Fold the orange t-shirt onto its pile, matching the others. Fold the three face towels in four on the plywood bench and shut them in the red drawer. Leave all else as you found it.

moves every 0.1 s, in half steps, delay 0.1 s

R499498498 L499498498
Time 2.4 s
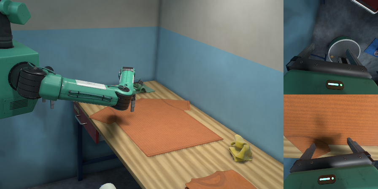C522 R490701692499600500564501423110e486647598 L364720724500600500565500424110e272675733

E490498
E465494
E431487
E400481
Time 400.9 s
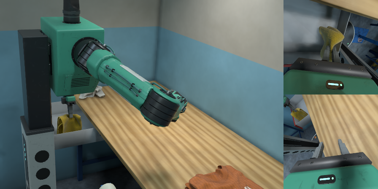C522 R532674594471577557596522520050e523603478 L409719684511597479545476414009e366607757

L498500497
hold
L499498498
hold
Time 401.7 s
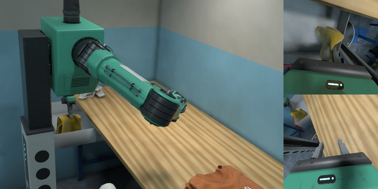C522 R532674594471577557596522520050e523603478 L409719684511597479545476414009e366607757

hold
hold
hold
hold
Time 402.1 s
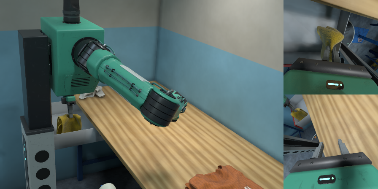C522 R532674594471577557596522520050e523603478 L409719684511597479545476414009e366607757

hold
hold
hold
hold
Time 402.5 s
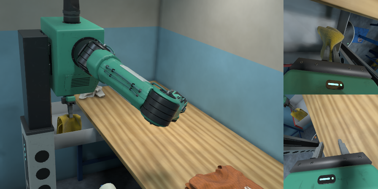C522 R532674594471577557596522520050e523603478 L409719684511597479545476414009e366607757

hold
hold
hold
hold
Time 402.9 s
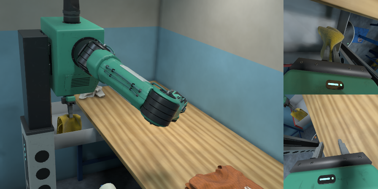C522 R532674594471577557596522520050e523603478 L409719684511597479545476414009e366607757

hold
hold
hold
hold
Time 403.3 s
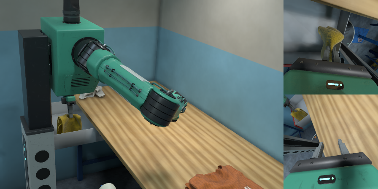C522 R532674594471577557596522520050e523603478 L409719684511597479545476414009e366607757

hold
hold
hold
hold
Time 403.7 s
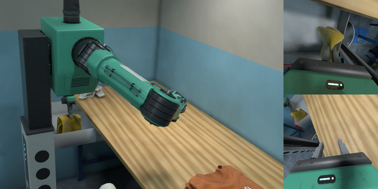C522 R532674594471577557596522520050e523603478 L409719684511597479545476414009e366607757

hold
hold
hold
hold
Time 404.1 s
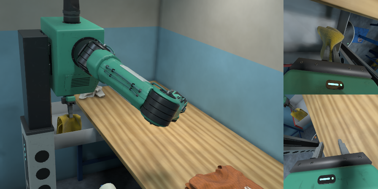C522 R532674594471577557596522520050e523603478 L409719684511597479545476414009e366607757

hold
hold
L504508488
L509516477e528534503
L512518474
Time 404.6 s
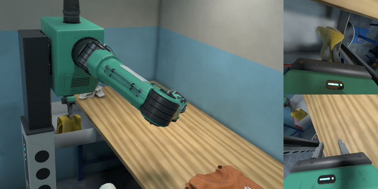C522 R532674594471577557596522520050e523603478 L410720683511597479545476414009e366609757

L512516478
L502514492496500498500
L492512510492500495500
L487510520492500495500
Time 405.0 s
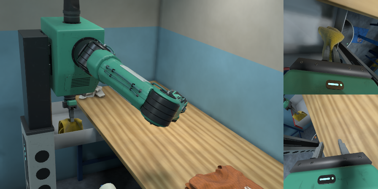C522 R532674594470577557596522520050e523603478 L412724679512597478545475414009e371615757

L487508520492500495500
L488508519490500495500
L490510521490500495500
L487514525491500494500
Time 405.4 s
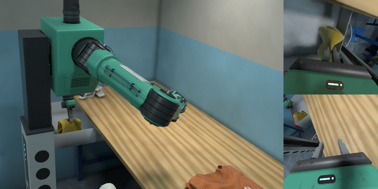C522 R532674594471577557596522520050e523603478 L409726683515595472543468416009e368610757

L484516527491500494500
L482516528490498495500
L484518527490500495500
L484518527491500496500
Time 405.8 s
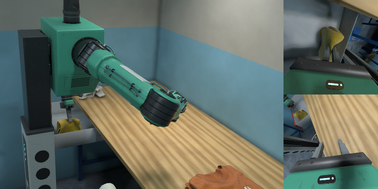C522 R532674594471577557596522520050e523603478 L406729689519592465542461418009e365606757

L484518527491500496500
L486518523492500495500
L490520521492500495500
L487522517492500495500
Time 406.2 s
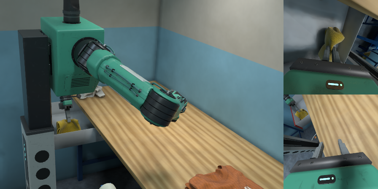C522 R532674594471577557596522520050e523603478 L403734695521589460541454421009e366605757

L488522519492500495500
L487522517492500495500
L488522519492500495500
L489522516493500497500
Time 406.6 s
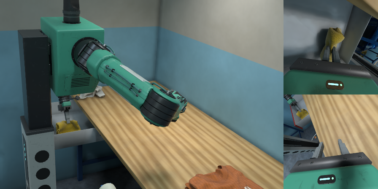C522 R532674594471577557596522520050e523603478 L401738700524586455539449424009e370607759

L489522516493500497500e513516501
L491522515492500495500e506518498
L491522513491500496500e502520496
L491522513491500496500
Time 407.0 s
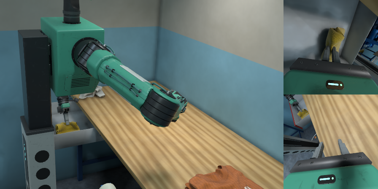C522 R532674594471577557596522520050e523603478 L399743703526583450538444427009e373610759

L491522513492500495500
L494522513491500494500e501524494
L493522511492500495500e497526492
L490522511492500495500
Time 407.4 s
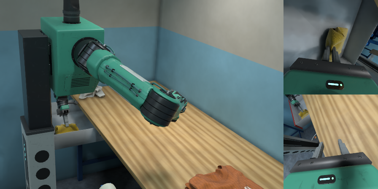C522 R532674594471577557596522520050e523603478 L398748706529578445536438431009e374615758

L492520510492500495500
L497512507
hold
L499498498
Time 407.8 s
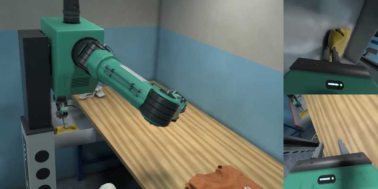C522 R532674594471577557596522520050e523603478 L396752708531575441534434434009e375620757

hold
hold
hold
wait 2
L496500505489500493500
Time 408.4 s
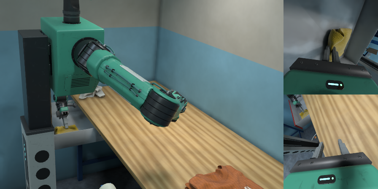C522 R532674594471577557596522520050e523603478 L396752708531575441534434433009e375620757

L493500511478500488500
L491500513475500487500
L493498511476500489500
L495498508486500492500
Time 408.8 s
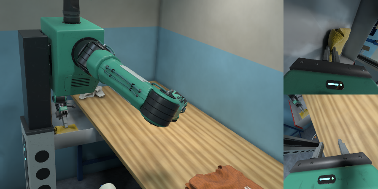C522 R532674594471577557596522520050e523603478 L395752710535565433530424442009e377624756

L498498501493500497500
hold
hold
L499500498500500500504
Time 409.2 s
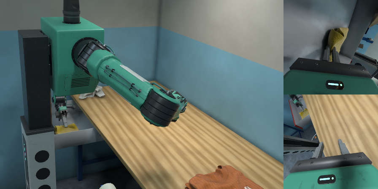C522 R532674594471577557596522520050e523603478 L395752711537559428527419448009e378627755

hold
L499500498500500500505
L499498498
L499498498502500499510
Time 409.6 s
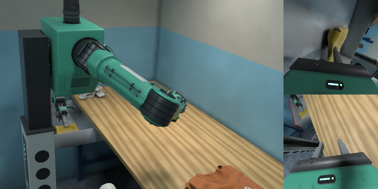C522 R532674594471577557596522520050e523603478 L395752711537559428527419448019e378627755

hold
L498498501
L495494510
L488492519
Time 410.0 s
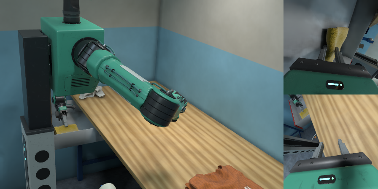C522 R532674594471577557596522520050e523603478 L395752711537559429527420447029e378627755

L485492521
L487492520
L488492522
L488490522
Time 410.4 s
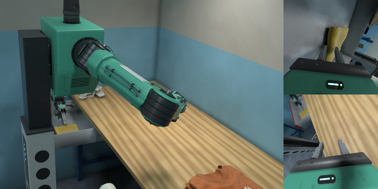C522 R532674594471577557596522520050e523603478 L392751716537559429527420447029e377625756

L485476521510500505500e470458505
L486462523522500512503e452422509
L486452523528500515500
L490450521530500514503
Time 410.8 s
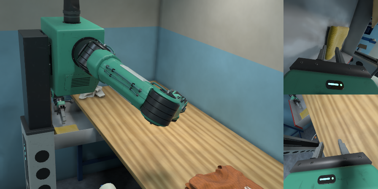C522 R532674595471577557596522520050e523603478 L390746721534566433530425441032e371617757

L495444515528500515500
L501440509527500516503
L506440506527500513500
L505442504526500512500
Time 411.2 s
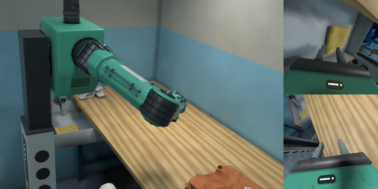C522 R532674594471577557596522520050e523603478 L389734725525583450538444427038e360597756

Re500502500 L505448504524500511500e470442483
L503454505519500512500e490448492
L502458503518500510500e501452497
L503472505512500504503e504470500
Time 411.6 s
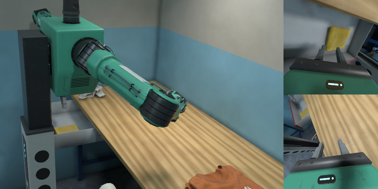C522 R532674594471577557596522520050e523603478 L390723726518592465542461418038e353584752

hold
hold
L499500498
hold
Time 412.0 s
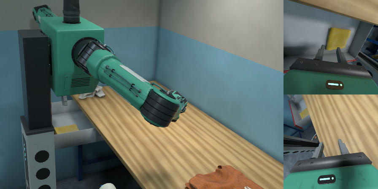C522 R532674594471577557596522520050e523603478 L390720726516594470543466416041e353580752

hold
L499490498507502493500
L500480500515504486500
L500476500517504482500
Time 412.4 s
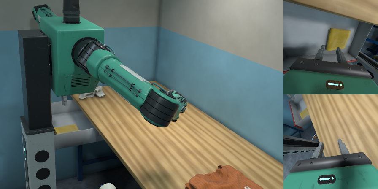C522 R532674594471577557596522520050e523603478 L391719727519594473541468415041e353579752

Re502500499 L502478499515504483500e519474507
L503480498516504485500e530474514
L503478501516504485500e518480505
L506478506519504481500
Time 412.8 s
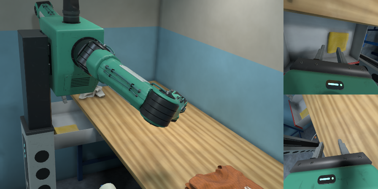C522 R532674594471577557596522520050e523603478 L391714726529594484535474410041e356574753

L512478504522506479500
L513478506527508478500
L514478508527508478500
L517480508524506478500
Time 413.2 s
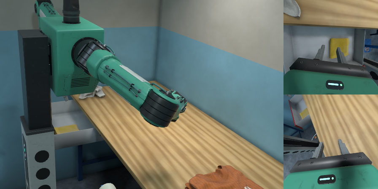C522 R532674594471577557596522520050e523603478 L394709728543590498527485405041e356571752

L516480506524506478500
L522484512527508483500
L532488517528508492500
L543492523529508498500
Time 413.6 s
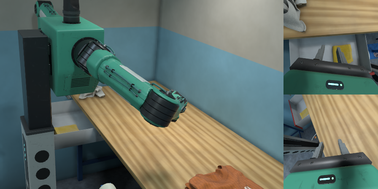C522 R532674594471577557596522520050e523603478 L398706731555583511520500402041e356573753

L545494526530508502500
L542494525530508502500
L542492525530508502500
L542492525529508501500
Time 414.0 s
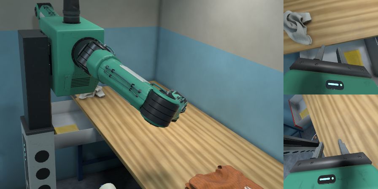C522 R532674594471577557596522520050e523603478 L408705736555579526514522403041e356576753

L544492524529510501500
L543496527526506507500
L543504530522498519500
L541508531519494526500
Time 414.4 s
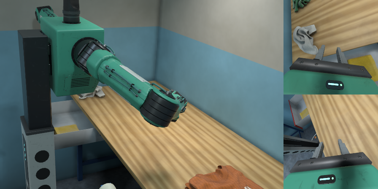C522 R532674594471577557596522520050e523603478 L418704743553575539508541409041e356581754

L540510529515492528500
L537510529515492528500
L538510530516492530500
L538510530515492531500
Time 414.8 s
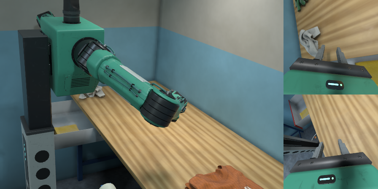C522 R532674594471577557596522520050e523603478 L427706749535579550503553415041e358590755

L538510530515490531500
L538510530515492528500
L538510530515492528500
L530508521512494523500
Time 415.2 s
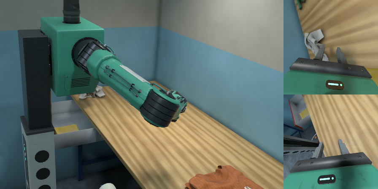C522 R532674594471577557596522520050e523603478 L435709756514578561496562421041e363605756

L515502509
hold
hold
hold
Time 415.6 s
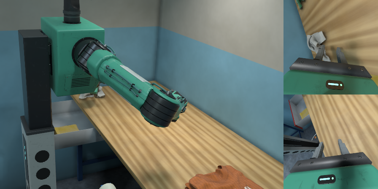C522 R532674594471577557596522520050e523603477 L439709758507577564493564424041e367613756

hold
L503510519500498500496
L505520542498498501493
L506522551
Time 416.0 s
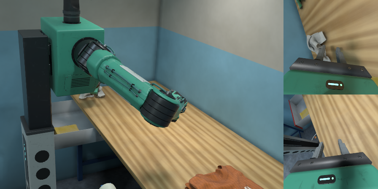C522 R532674594471577557596522520050e523603477 L439711761506577564493564424034e367613756

L506522551497498499496
L508522550497498499500
L508520547497498499500
L505518535497500499500
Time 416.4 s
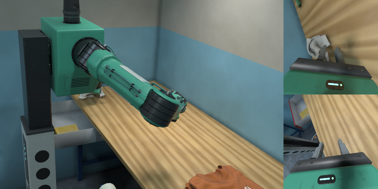C522 R532674594471577557596522520050e523603477 L441716772505578562494563422030e368614756

L501518521
L499516513
L498514511
L499508510
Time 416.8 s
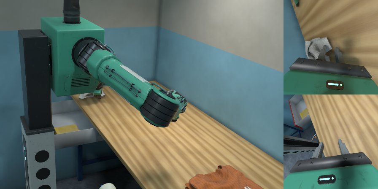C522 R532674594471577557596522520050e523603477 L441720777505579562494562422030e369616756

L499502510503500501500
L501502513504500500500
L501502513
L501502516504500500500
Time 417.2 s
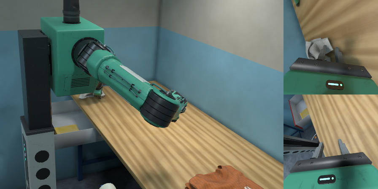C522 R532674594471577557596522520050e523603477 L441721779505578563494563422030e370617756

L501502516
L499502510503500498500
L500502507
hold
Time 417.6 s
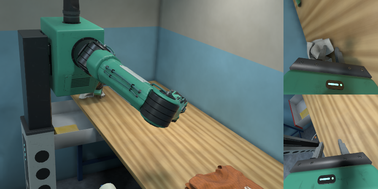C522 R532674594471577557596522520050e523603478 L442721781505577564494564423030e370617756

hold
L500500507509500499500
L499500510513500499497
L498498508516500499496
L499498510518500498508
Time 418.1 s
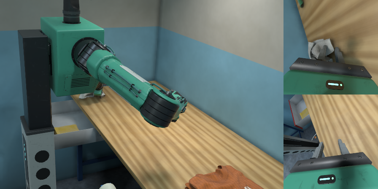C522 R532674594471577557596522520050e523603478 L442720782505574567494567426030e370618756

L499496506517500497500
L499496506515500498500
L500496507513500499500
L501496509509500499497
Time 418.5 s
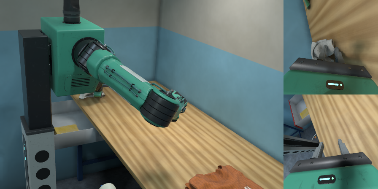C522 R532674594471577557596522520050e523603478 L442720783506565576495576435028e371621755

L501496509509500499496
L498494508509500499500
L498494508507500500500
L498494508507498500500
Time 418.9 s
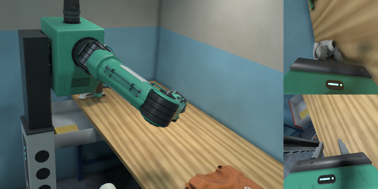C522 R532674594471577557596522520050e523603477 L442719785507560580495580440024e372623755

hold
L500498500502500499503
hold
hold
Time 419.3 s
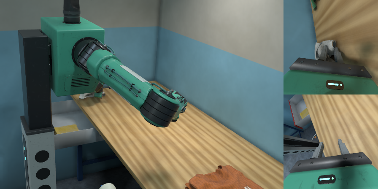C522 R532674594471577557596522520050e523603477 L442719787506557582496582443027e372624755

L497498499500500500497
hold
hold
hold
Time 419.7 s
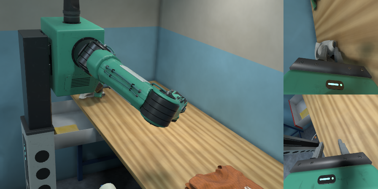C522 R532674594471577557596522520050e523603477 L442719787506557582496582443024e372624755

L498494494500500500504
L498488489500500500506
L498484489
L498484489
L499486491
